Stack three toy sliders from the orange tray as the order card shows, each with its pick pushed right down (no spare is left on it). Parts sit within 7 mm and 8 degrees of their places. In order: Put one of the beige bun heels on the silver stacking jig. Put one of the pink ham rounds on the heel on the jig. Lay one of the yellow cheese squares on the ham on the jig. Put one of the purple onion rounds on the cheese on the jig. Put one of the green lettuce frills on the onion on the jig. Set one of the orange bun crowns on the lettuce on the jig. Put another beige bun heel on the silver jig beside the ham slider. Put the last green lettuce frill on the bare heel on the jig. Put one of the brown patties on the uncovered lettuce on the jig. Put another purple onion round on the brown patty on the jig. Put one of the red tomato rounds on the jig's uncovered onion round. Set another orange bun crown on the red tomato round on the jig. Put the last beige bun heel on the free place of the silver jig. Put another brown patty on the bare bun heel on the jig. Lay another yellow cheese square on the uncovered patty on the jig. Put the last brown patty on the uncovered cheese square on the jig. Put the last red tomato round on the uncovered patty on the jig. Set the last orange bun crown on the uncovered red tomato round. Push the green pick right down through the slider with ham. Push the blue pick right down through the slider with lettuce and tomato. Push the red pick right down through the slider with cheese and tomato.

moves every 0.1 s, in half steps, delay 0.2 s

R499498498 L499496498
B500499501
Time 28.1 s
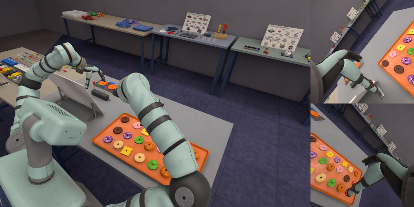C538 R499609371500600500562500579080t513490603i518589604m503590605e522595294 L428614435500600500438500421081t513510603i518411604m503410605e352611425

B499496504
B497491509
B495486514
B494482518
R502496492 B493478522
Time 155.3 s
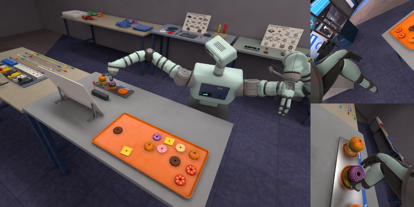C538 R417679550500600501463499593060t513503605i518576606m503575605e492623562 L641614400500600500528500596081t513510603i518411604m503410605e708611438

R547462425500484500500e507490503
R554482414500472500500e506492502
R558494410501468498500e503494499
R560498410501468498500e496498494
R558502410498466499500
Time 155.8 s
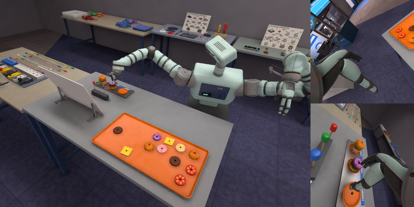C538 R430670529499600501447498585061t513502605i518577606m503576605e495619563 L641614400500600500528500596081t513510603i518411604m503410605e708611438

R558502410498466499500
R559502408499466497500
R559502408499468497500
R559502408498468499500e474510463
R559502408498466499500e472514458
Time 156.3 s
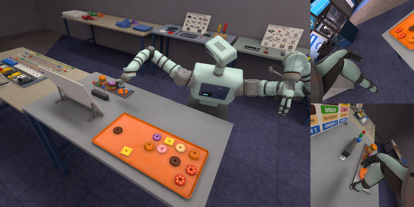C538 R444671506499600501425498566061t513502605i518577606m503576605e493618560 L641614400500600500528500596081t513510603i518411604m503410605e708611438

R558502410499466497500
R558500410499466497500
R560500410498466499500
R559502408498468499500
R559502408500468500500
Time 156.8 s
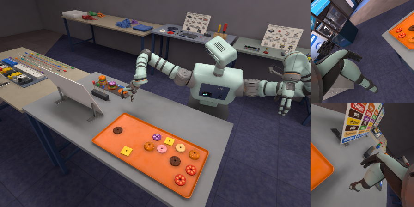C538 R461672479499600501407499536061t513502605i518577606m503576605e484621545 L641614400500600500528500596081t513510603i518411604m503410605e708611438

R558502410500466500500
R557500411498466499500
R558500410498466499500
R558500410498468499500e495512415
R557502411498468499500
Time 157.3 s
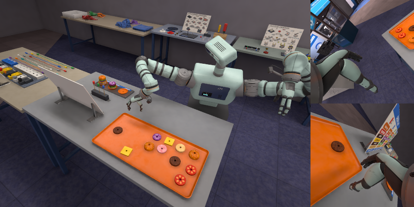C538 R475673455499600501400499509061t513502605i518577606m503576605e480625528 L641614400500600500528500596081t513510603i518411604m503410605e708611438

R557500411498466499500
R558500410498466499500
R557500411498468499500
R557502411498466499500e524506419
R556502409497466501500e529502421
